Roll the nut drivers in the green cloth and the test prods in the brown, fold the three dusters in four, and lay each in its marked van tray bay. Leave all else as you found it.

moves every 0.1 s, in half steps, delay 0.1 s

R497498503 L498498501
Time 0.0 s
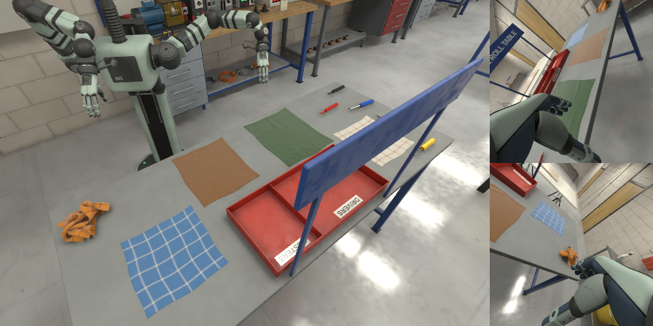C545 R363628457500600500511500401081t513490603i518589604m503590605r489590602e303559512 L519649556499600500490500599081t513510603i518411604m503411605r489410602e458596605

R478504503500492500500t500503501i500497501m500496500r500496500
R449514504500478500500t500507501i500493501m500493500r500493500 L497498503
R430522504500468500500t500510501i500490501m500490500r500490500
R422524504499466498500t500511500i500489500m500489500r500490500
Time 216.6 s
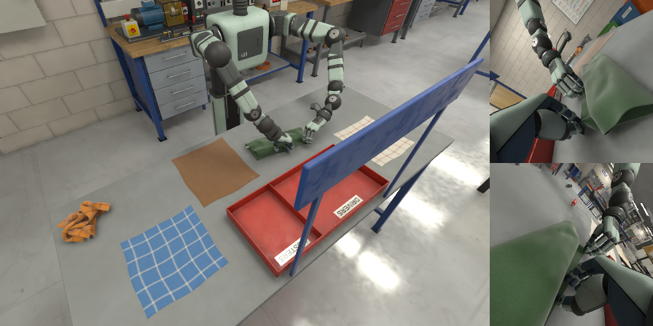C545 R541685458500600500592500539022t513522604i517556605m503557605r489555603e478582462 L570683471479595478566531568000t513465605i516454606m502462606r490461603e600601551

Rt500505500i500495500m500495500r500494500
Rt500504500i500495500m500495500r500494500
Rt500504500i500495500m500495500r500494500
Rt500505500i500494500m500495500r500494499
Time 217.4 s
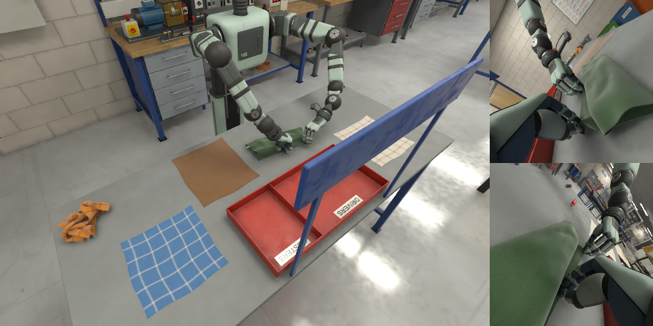C545 R541685458501600500592499539005t513531605i517550606m503546605r489542602e478582462 L570683471478595478566531568000t513465605i516454606m502461606r490461603e600601551

Rt500505500m500495500
Rt500506500i500499500m500495500 L501498502
Rt500506500m500495500
Rt500506499i500498499m500499499r500501500
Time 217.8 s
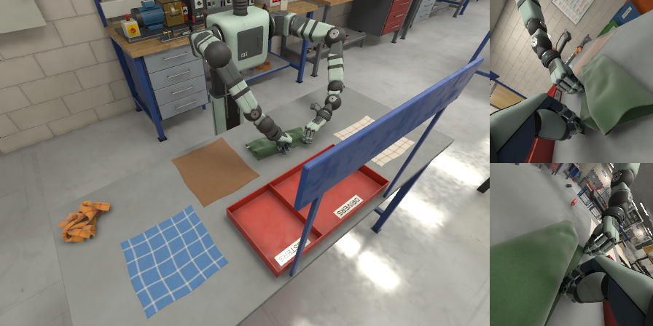C545 R541685458500600500592500539000t513535606i517552606m503540606r489538602e478582462 L570683471478595478567531568000t513465605i516454606m502461606r490461603e600601551

Rt501514494i500491497m500496497
Rt502526489i499484495m501492496r501500500
R496504501t503530485i499480493m501489495r500499500
Rm501492496
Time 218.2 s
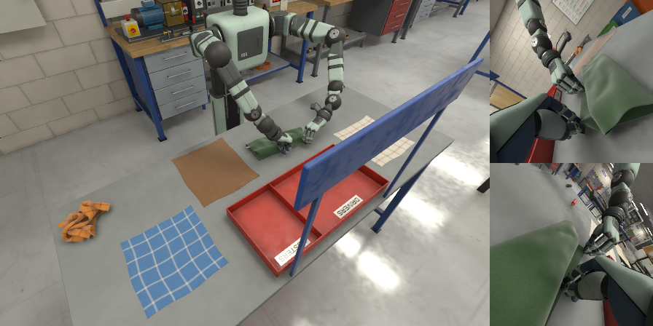C545 R541685458500600500592500539000t513541604i517551606m503537604r490539602e478582462 L570683471478595478566531568000t513465605i516454606m502461606r490461603e600601551

Rm501493496
R496506499
hold
Ri500480492
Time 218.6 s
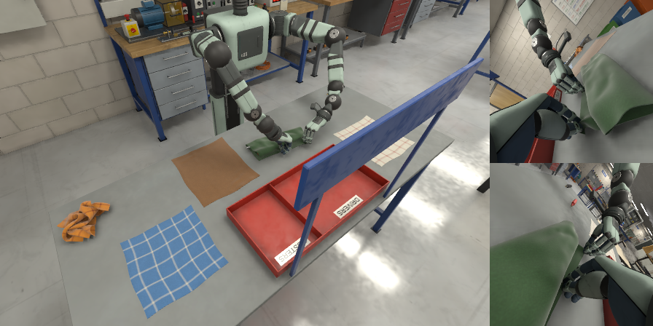C545 R541685458501600500592500539000t513541604i516551606m503535604r489538602e478582462 L570683471479595478566531568000t513465605i516454606m502461606r490461603e600601551

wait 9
R496500499 L499494503
R497492499 L499488503
R497488499 L501486502
R498484501 L501486502
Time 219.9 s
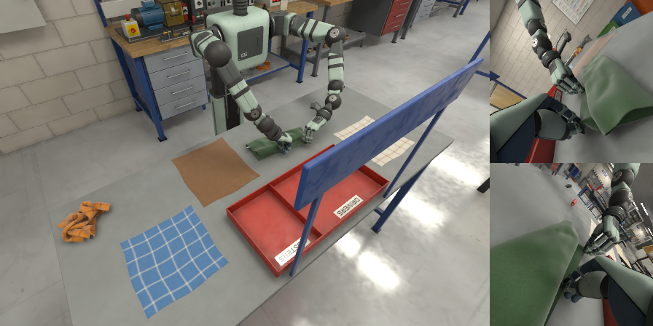C545 R541684458500600500592500539000t512542604i515551606m503534603r489538602e477581462 L570682471478595478566531568000t513465605i516454606m502461606r490461603e601599551

R500482500 L499486503
R500482500 L499486503
R500482500 L499486503
R499482498 L499486504
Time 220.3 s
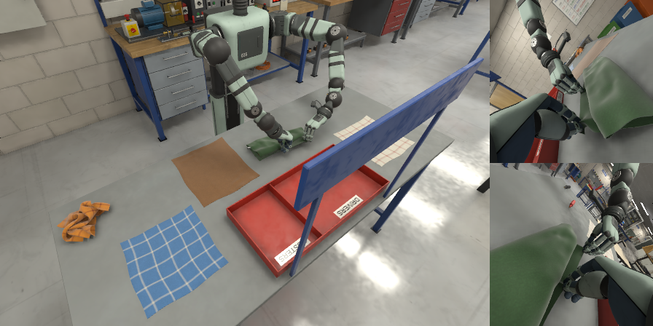C545 R541681457500600500592500539000t512542604i515551606m503534603r489538602e477579463 L570679471479595478566531568000t513465605i516454606m502461606r490461603e601598552

R499482498 L499484504
R500482500 L497484505
R502480499 L497484503
R502480499 L497484503
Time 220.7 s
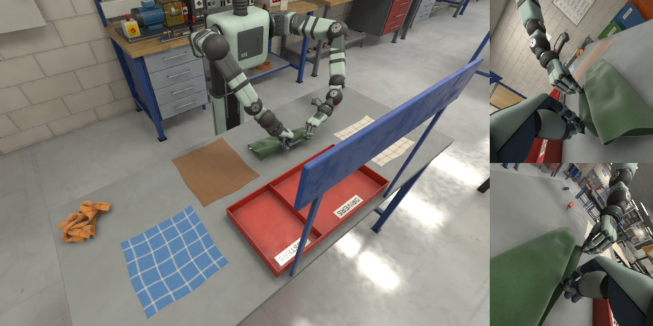C545 R541678457500600500592500539000t512542604i515551606m503534603r489538602e476577463 L570676471479595478566531568000t513465605i516454606m502461606r490461603e602595552

R502482499 L497484505
R500482500 L497486505
L497490503
R498494501
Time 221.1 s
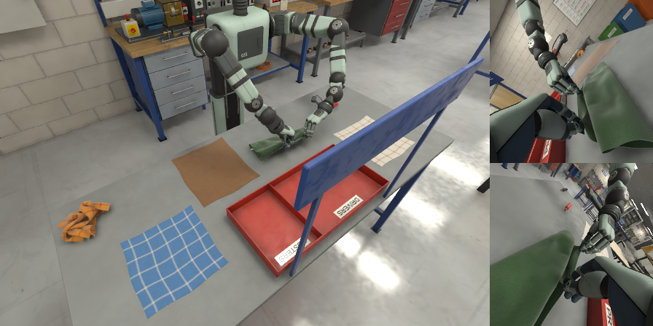C545 R542674456500600500592500539000t512543604i515551606m503534603r489538602e476574464 L569673472479595478566531568000t513465605i516454606m502461606r490461603e602593553

L499498503
hold
hold
hold
hold
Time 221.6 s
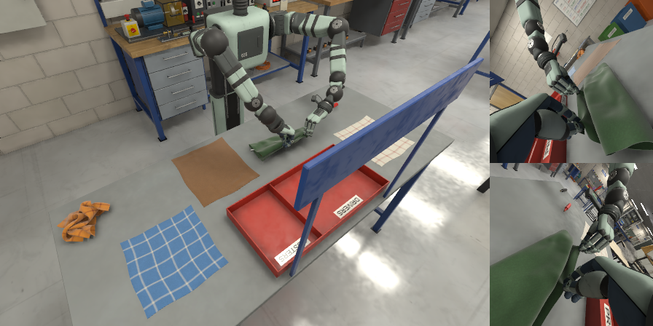C545 R542673456500600500592500539000t512543604i515551606m503534603r489538602e476574464 L569673472479595478566531568000t513465605i516454606m502461606r490461603e602592553

L501498502
hold
L499498503
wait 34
R499490504 L499490504501500497500
R501482504 L498482507503500497500
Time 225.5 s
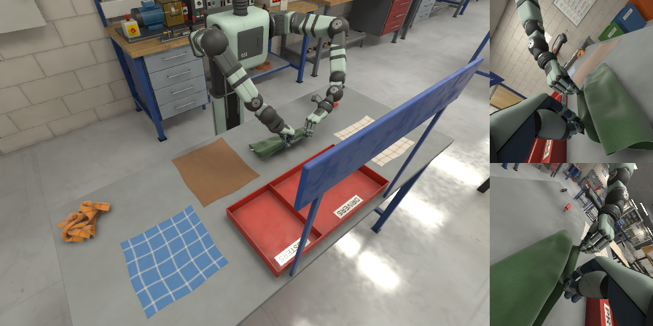C545 R542673456500600500592500539000t512543604i515551606m503534603r489538602e476574464 L569673472479595478567531568000t513465605i516454606m502462606r490461603e602592553

R501478504 L498480507503500497500
R500476506 L498480507503500497500
R500478506 L500480506503500497500e502488506
R501478504 L500480506503500497500
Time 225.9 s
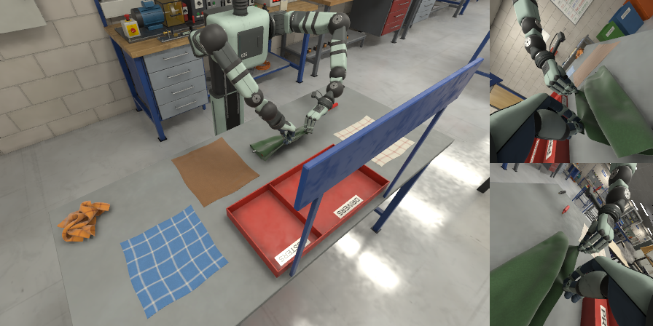C545 R542668457500600500592500539000t512542604i515551606m503534603r489538602e475570465 L569668473481596481567527569000t513465605i516454606m502462606r490461603e602587555

R501478504 L498482507503500497500
R501480504 L498482507503500497500
R499478504 L498480507503500497500
R499478504 L498480507503500497500
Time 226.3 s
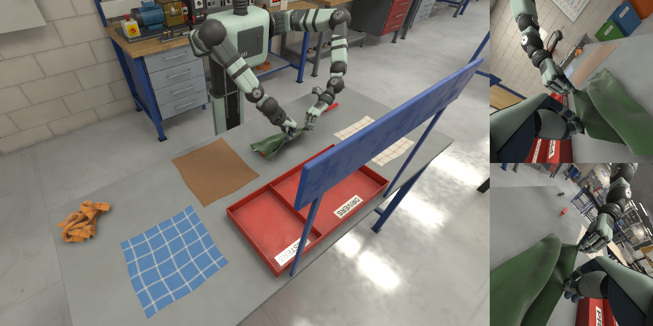C545 R543664458500600500592500539000t512543604i515551606m503534603r489538602e474567466 L569664474483597483568524570000t513465605i516454606m502462606r490461603e602583556

R499478504 L498480507503500495500
R502478506 L498480507503500495500
R502478506 L498480507503500497500
R501478504 L498480507503500497500
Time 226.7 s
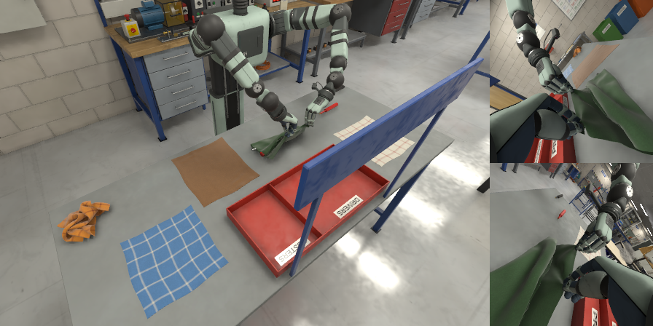C545 R543660458500600500592500539000t512543604i515551606m503534603r489538602e473564467 L569661475486598485568520570000t513465605i516454606m502462606r490461603e601579556

R501478504 L498482507503500497500
R499480504 L498482507503500497500
R499486504 L497488505
L499494503
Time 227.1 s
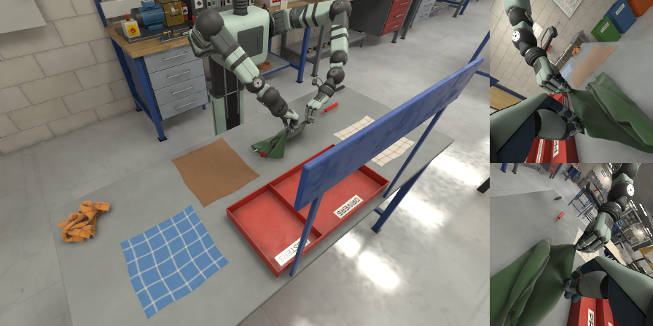C545 R543656459500600499592500539000t512543604i515551606m503534603r489538602e472561469 L569657476488598487569517571000t513465605i516454606m502462606r490461603e601575557

hold
hold
hold
hold
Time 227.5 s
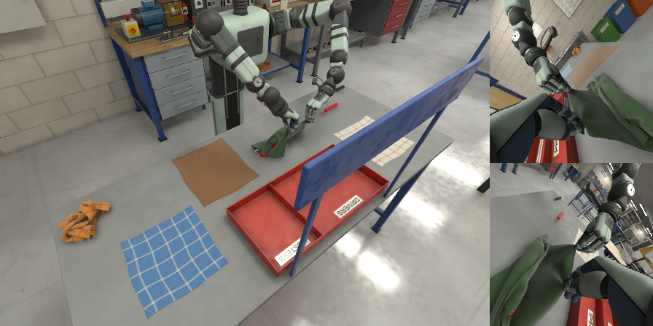C545 R544656459500600500592500539000t512543604i515551606m503534603r489538602e472561469 L569657476488598487569517571000t513465605i516454606m502462606r490461603e601575557

hold
hold
hold
hold
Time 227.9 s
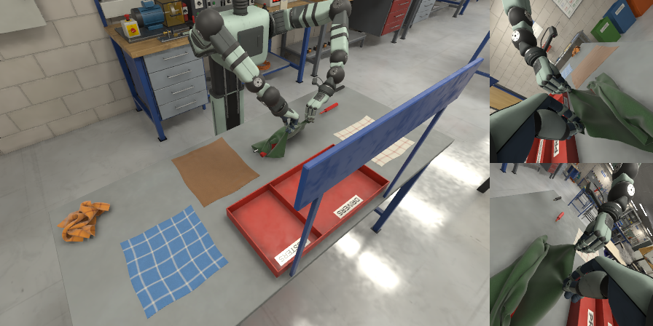C545 R543656459500600500592500539000t512543604i515551606m503534603r489538602e472561469 L569657476488598487569517571000t513465605i516454606m502462606r490461603e601575557

hold
hold
hold
hold
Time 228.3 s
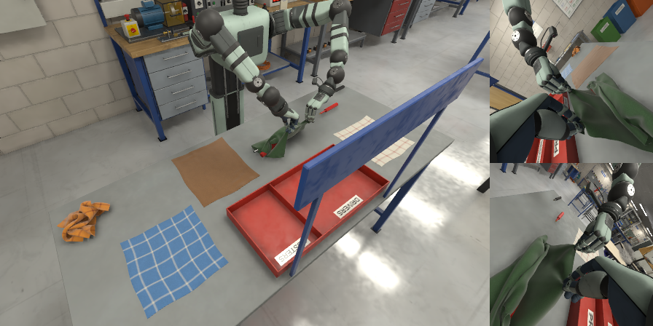C545 R543656459500600500592500539000t512543604i515551606m503534603r489538602e472561469 L569657476488598487569517571000t513465605i516454606m502462606r490461603e601575557

hold
hold
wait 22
R496492506501504497500 L496492506500498500500
R492486509501506496500 L493486511500496500500
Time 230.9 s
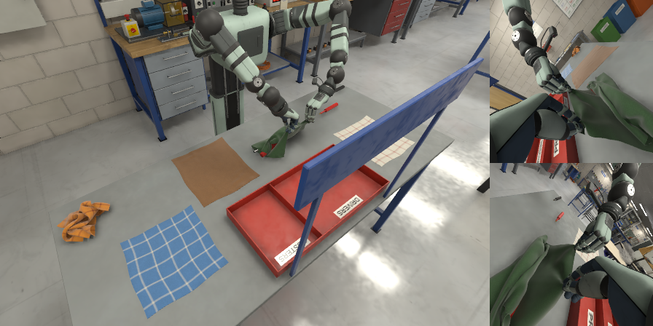C545 R543656459500600500592500539000t512543604i515551606m503534603r489538602e472561469 L569657476488598487569517571000t513465605i516454606m502462606r490461603e601575558

R490482514501506496500 L490482514500494500500
R490480514501506497500 L490482514500494500500
R491482511501504497500 L492482513500494500500
R490484509501504497500 L492484513500494500500
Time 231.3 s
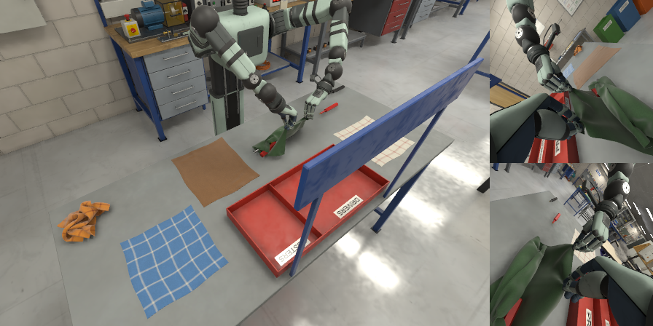C545 R542653461502600501594498535000t512543604i515551606m503534603r489538602e469558469 L568654479489598487566517573000t513465605i516454606m502462606r490461603e601572560

R491484511501506497500 L492484513500496500500
R491482511501506497500 L492482513500496500500
R489482512501506497500e480496502 L492482513500494500500
R489482512501504497500 L490482514500494500500
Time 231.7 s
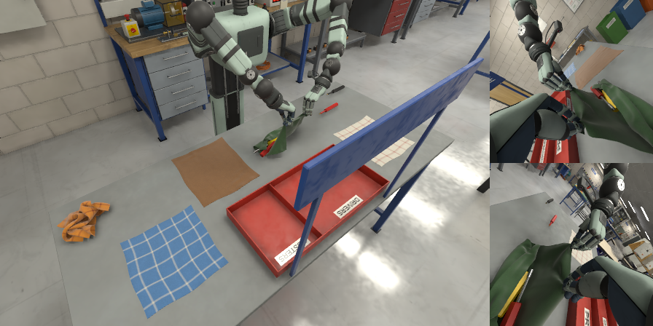C545 R540649463505600502595495531000t512543604i515551606m503534603r489538602e464556471 L566650481489598487563517576000t513465605i516454606m502462606r490461603e601568564

R492482513501504497500 L490482514500494500500
R491482511499506498500 L492484513500494500500
R491484511499506498500 L492484513500494500500
R491484511501504497500 L492484513500494500500
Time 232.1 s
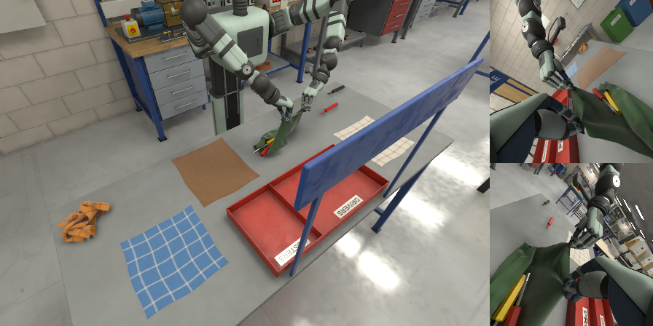C545 R539646465506600502596493527000t512543604i515551606m503534603r489538602e461554472 L564647483490598486559517579000t513465605i516454606m502462606r490461603e601566566

R491482511501506497500 L492482513500494500500
R491482511501506496500 L492484513500496500500
R490482514501504496500 L492482513500494500500
R490482514501504497500 L490482514500494500500
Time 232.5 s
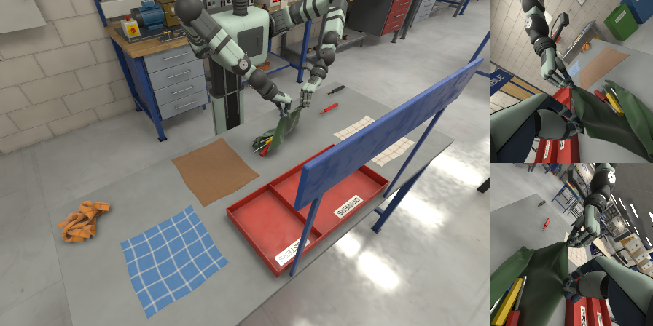C545 R537642467509600502597491523000t512543604i515551606m503534603r489538602e457551473 L563644486490598486556517581000t513464605i516454606m502462606r490461603e601563569

R490484514501506497500 L490482514500494500500
R490482514501506496500 L492484513500494500500
R490482514501506496500 L490484516500492500500
R490482514 L490482514500492500500
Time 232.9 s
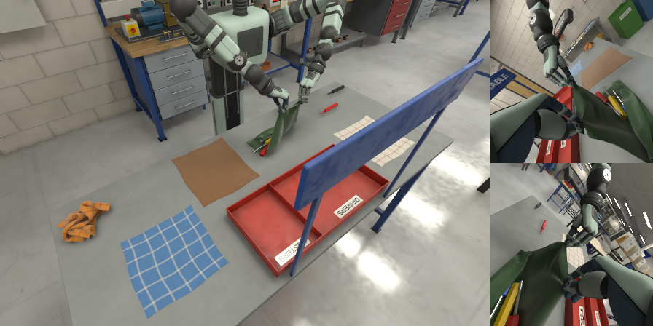C545 R535638470512599503597488519000t512543604i515551606m503534603r489538602e451549475 L561640489491598485552518584000t513464605i516454606m502462606r490461603e600560573

R490482514499504498500 L490482514500494500500
R490482514499506498500 L492482515500494500500
R490482514501506497500 L492482515500494500500
R490482514501506496500 L490482514500494500500
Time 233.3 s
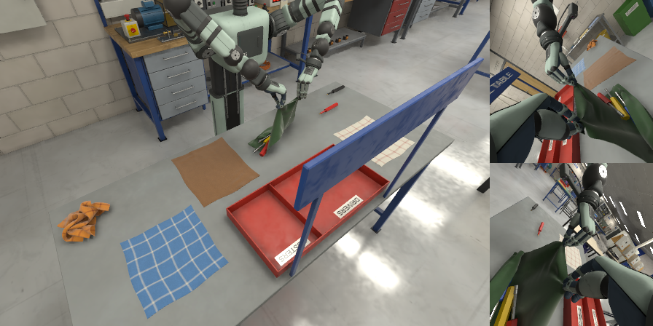C545 R533635473513599502598486516000t512543603i515551606m503534603r489538602e449547477 L559637491491598485548518586000t513464605i516454606m502462606r490461603e600558575

R490482514501506496500 L490482514500494500500
R490482514501504497500 L490482514500494500500
R490482514499504498500 L490482514500492500500
R489484512499506496500 L492484513e499494509
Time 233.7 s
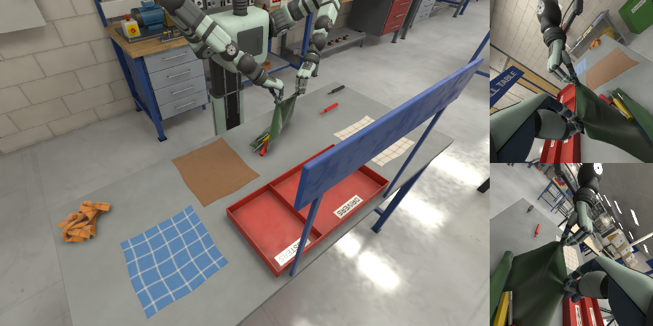C545 R531632475516599502598484512000t512543603i515551606m503534603r489538602e444545479 L557633494492598484544518588000t513464605i516454606m502462606r490461603e598555578

R492490509 L495490510500496500500e501498504
hold
hold
hold
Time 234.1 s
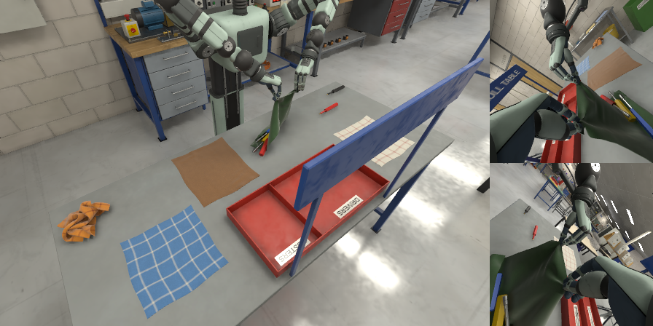C545 R530630477518598502598482509000t512543603i515551606m503534603r489538602e442544481 L556631495492598484540518590000t513464605i516454606m502462606r490461603e598554580

hold
hold
hold
hold
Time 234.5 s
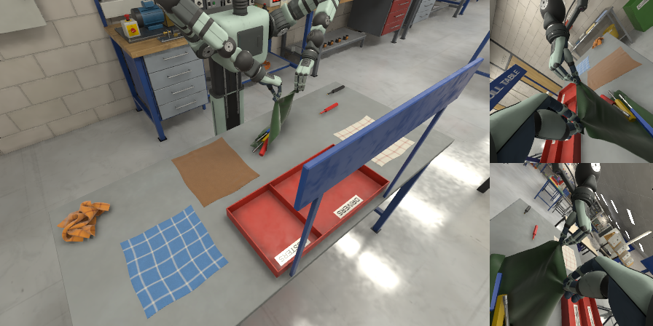C545 R530630477518598502598482509000t512543603i515551606m503534603r489538602e442544481 L556631495492598484541518590000t513464605i516454606m502462606r490461603e598554580

hold
hold
hold
hold
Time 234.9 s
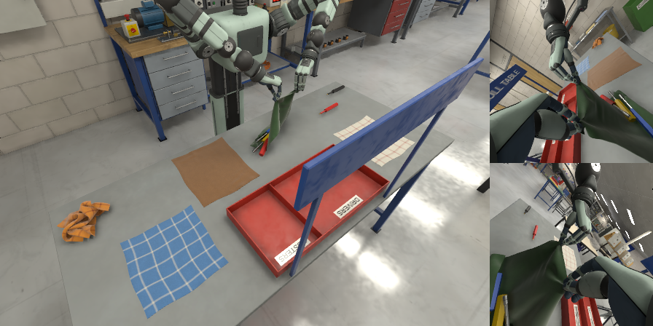C545 R530630477518598502598482509000t512543603i515551606m503534603r489538602e442544481 L556631495492598484541518590000t513464605i516454606m502462606r490461603e598554580

hold
hold
hold
hold
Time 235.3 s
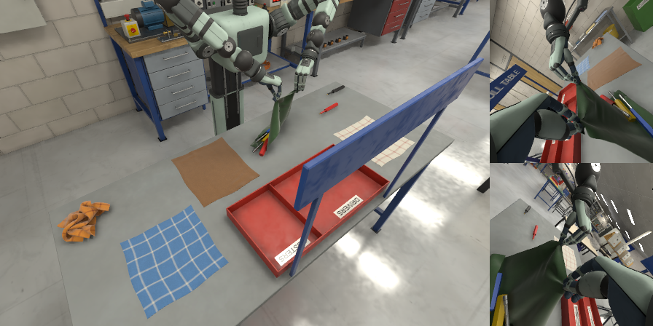C545 R530630477518598502598482509000t512543603i515551606m503534603r489538602e442544481 L556631495492598484541518590000t513464605i516454606m502462606r490461603e598554580

hold
hold
hold
hold
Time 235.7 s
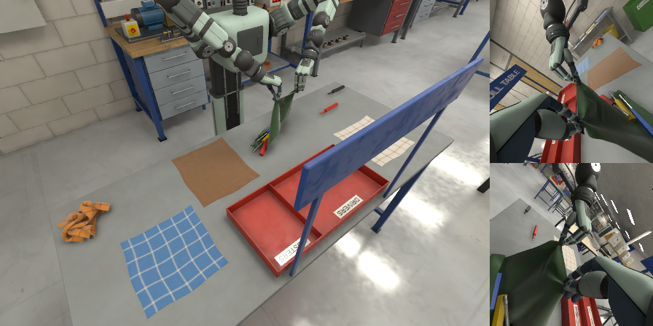C545 R530630477518598502598482509000t512543603i515551606m503534603r489538602e442544481 L556631495492598484541518590000t513464605i516454606m502462606r490461603e598554580

hold
hold
hold
hold
hold
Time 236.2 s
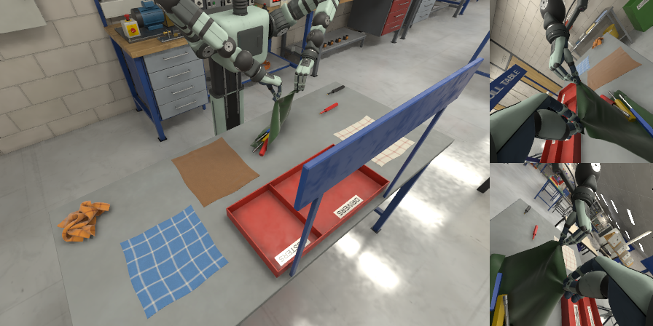C545 R530630477518598502598482509000t512543603i515551606m503534603r489538602e442544481 L556631495492598484541518590000t513464605i516454606m502462606r490461603e598554580

hold
hold
hold
hold
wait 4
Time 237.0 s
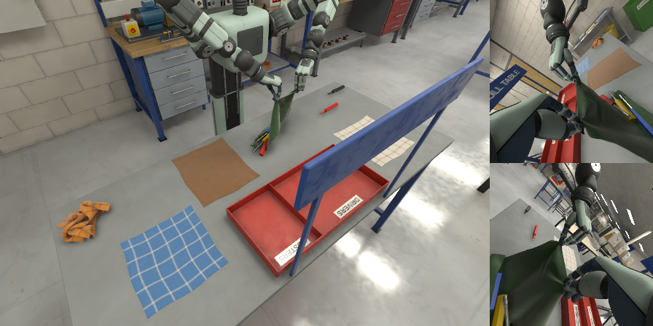C545 R530630477518598502598482509000t512543603i515551606m503534603r489538602e442544481 L556631495492598484541518590000t513464605i516454606m502462606r490461603e598554580

hold
hold
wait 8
R509504495501500502500 L507506496502500499500
R517512488501498502500 L514514491
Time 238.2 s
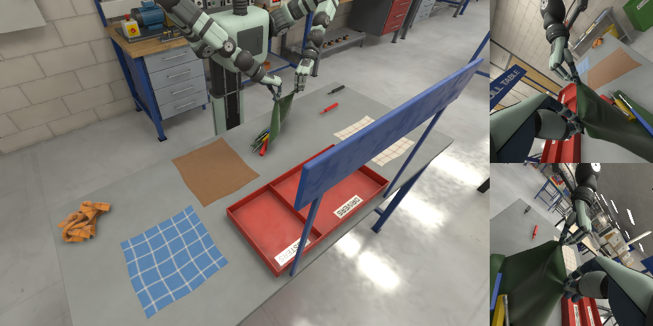C545 R530630477518598502598482509000t512543603i515551606m503534603r489538602e442544481 L556631495492598484541518590000t513464605i516454606m502462606r490461603e598554580

R520516485 L519520488501500497500
R520516485499498503500 L519520488
R521516487 L518518490
R519516488 L517518493502500499500
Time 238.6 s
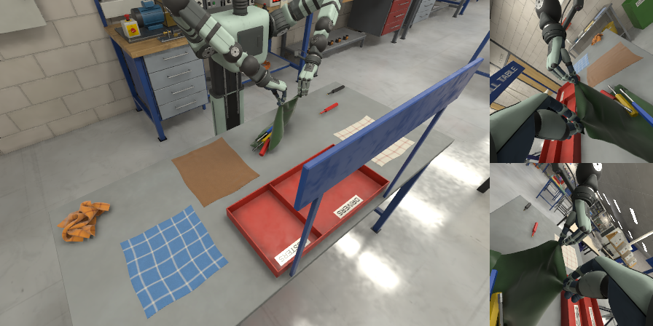C545 R536634473516599502598484511000t512543603i515551606m503534603r489538602e450546477 L561636492493599485541516590000t513464605i516454606m502462606r490461603e599556576

R519514488500498500500 L516516491
R518514486501498502500 L515518489
R518516486499498503500 L517518488502500499500
R520516485 L518518490
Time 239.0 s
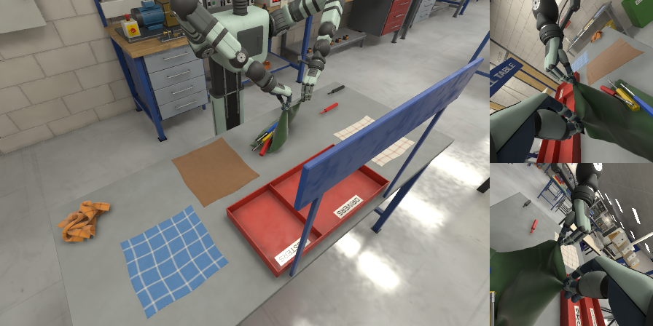C545 R540637470514599502598485512000t512543603i515551606m504534603r489538602e454548475 L564639489494599487541515590000t513464605i516454606m502462606r490461603e600558574

R519516488501498502500 L516518491501500497500
R519516488 L516518491
R517518488498498501500 L516518491
R515520489498498501500 L514520491502500499500
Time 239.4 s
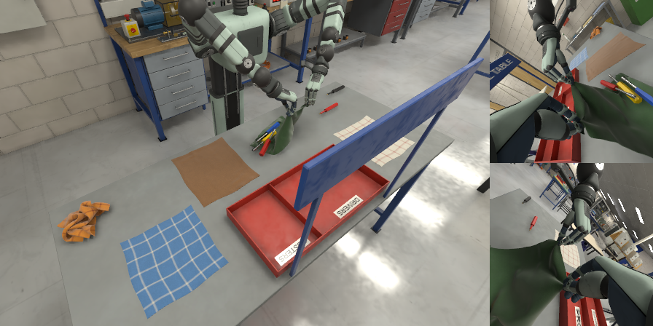C545 R544641467513599503598487513000t512543603i515551606m504534603r489538602e460551473 L568644487495599488541513590000t513464605i516454606m502462606r490461603e600561571

R514520491499498503500 L514522491
R514520491 L514522491
R514522491500498500500 L514522491502500499500
R513522489500498500500 L515520493
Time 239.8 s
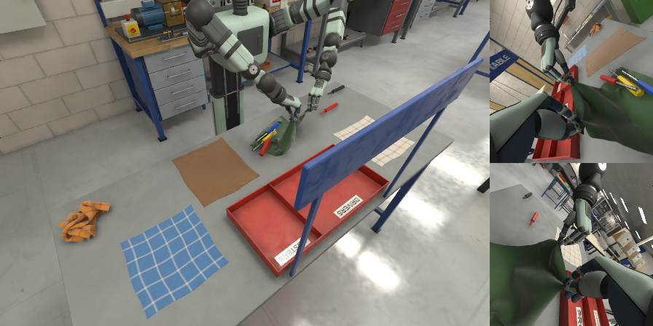C545 R548646464512599502598488515000t512543603i515551606m504534603r489538602e465555471 L571649485495599489542512590000t513464605i516454606m502462606r490461603e601564568

R513520489499498503500 L512520492
R514520491499498503500 L514522491501498497500
R514522491 L515522493
R513522489500498500500 L514520491
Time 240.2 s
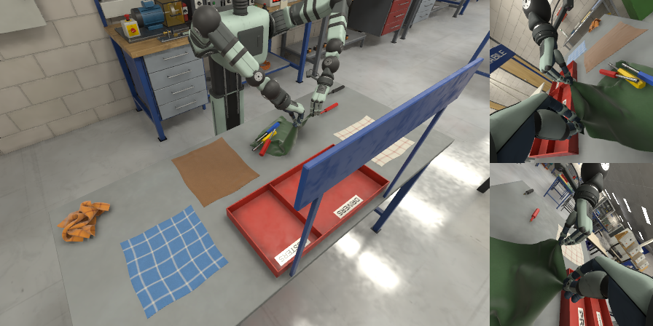C545 R552652461511599502598489517000t512543603i515551606m504534603r489538602e471560469 L575654482496599490541510591000t513464605i516454606m502462606r490461603e601568564

R513522489499496503500 L514522491502500499500
R514522491 L515522493
R516520491 L515522493
R514520491500498500500 L514522491
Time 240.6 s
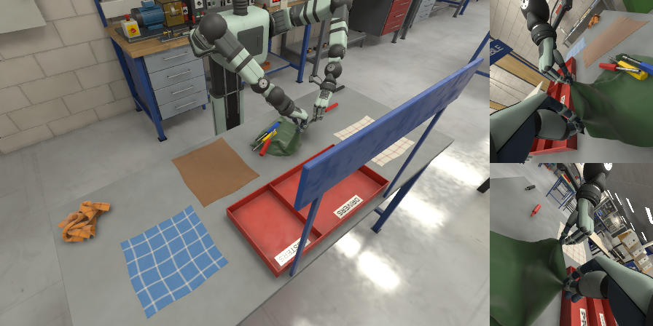C545 R555656459509600502598491518000t512543603i515551606m504534603r489538602e475564468 L578659480496600491541509591000t513464605i516454606m502462606r490461603e601570562

R514522491501498502500 L512520492501500497500e502526487
R513522489499498503500 L512520492e502526487
R510522492496498501500 L512522492e499522485
R509522495494496500500 L511522494500502500500
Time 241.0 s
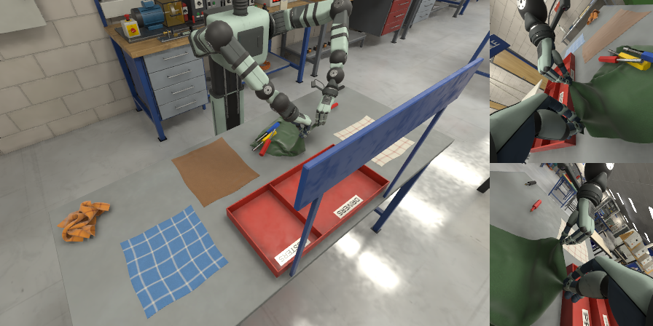C545 R559662457508600502598492520000t512543603i515551606m504534603r489538602e480570467 L582664478497600492541508591000t513464605i516454606m502462606r490461603e602576559

R507522496494496500500 L509524495
R507522496494498500500 L511522494
R509524495492498501500 L509524495
R507524496494498500500 L509522495500502500500
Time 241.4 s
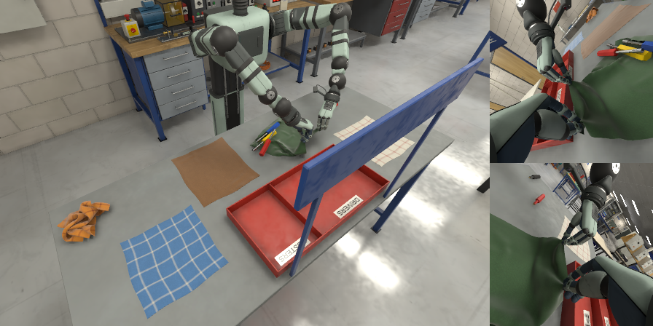C545 R561666455508600498597493523000t512543603i515551606m504534603r489538602e483573467 L584669476497600492542508590000t513464605i516454606m502462606r490461603e602579557

R507522496494498500500 L511524494
R507524496494498500500 L509524495
R509522495493498498500 L509522495499502498500
R507522496494498500500 L509522495
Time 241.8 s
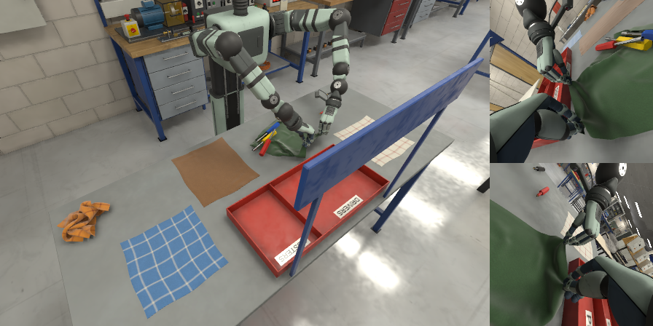C545 R563673454508599493597494525000t512543603i515551606m504534603r489538602e487578468 L587675475497600493544508590000t513464605i516454606m502462606r490461603e601585554

R507524496492496501500 L511524494
R508522498 L509522495500502500500
R504512499496498499500 L506512498
hold
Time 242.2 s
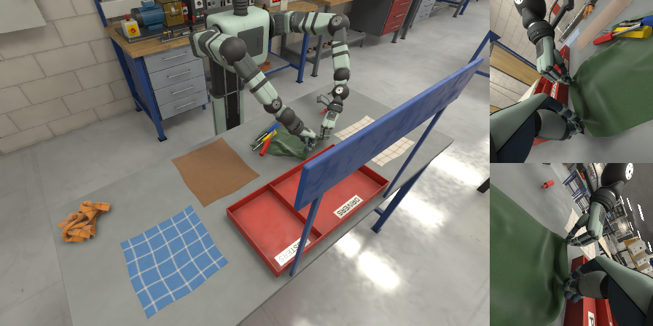C545 R565677453508599489596495527000t512543603i515551606m504534603r489538602e490582468 L589680473497600493545508589000t513464605i516454606m502462606r490461603e601589552

hold
hold
R498498501
hold
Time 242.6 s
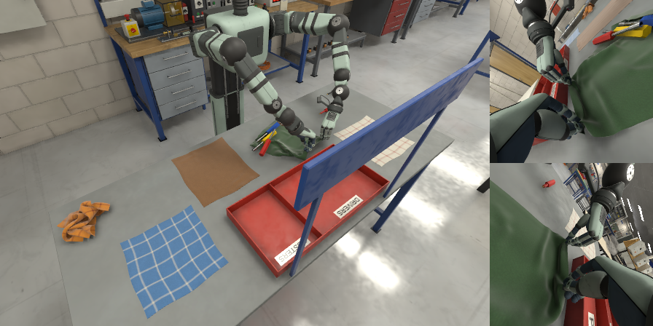C545 R565677453508599488596495527000t512543603i515551606m504534603r489538602e490582468 L589680473497600493545508589000t513464605i516454606m502462606r490461603e601589553

hold
hold
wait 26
R498504501 L499504503
R498512501 L501510502
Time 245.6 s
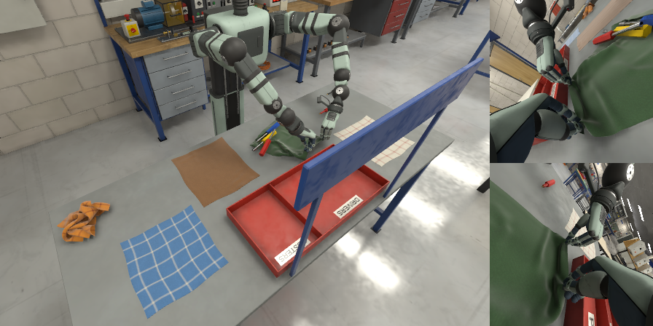C545 R565677453508599488596495527000t512543603i515551606m504534603r489538602e490582468 L589680473497600493545508589000t513464605i516454606m502462606r490461603e601589553

R499514503500502500500 L503512501
R499514503 L501510504
R497514503 L501510504
R496512501 L501510504
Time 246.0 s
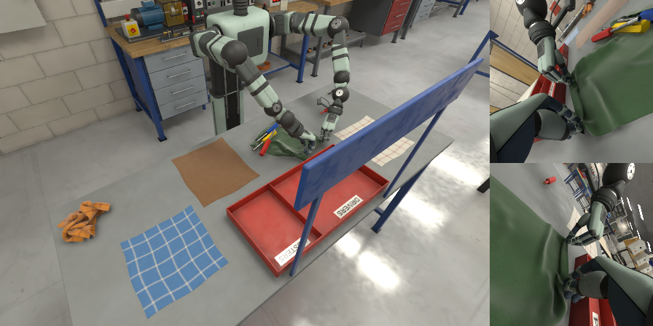C545 R565681453508599488596495526000t512543603i515551606m504534603r489538602e491584468 L589682473497600493545508589000t513464605i516454606m502462606r490461603e601591552

R498506501
hold
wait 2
Rt503513493i502486494m500503500r500506501
Rt501492500i502499498m499515502r499514501
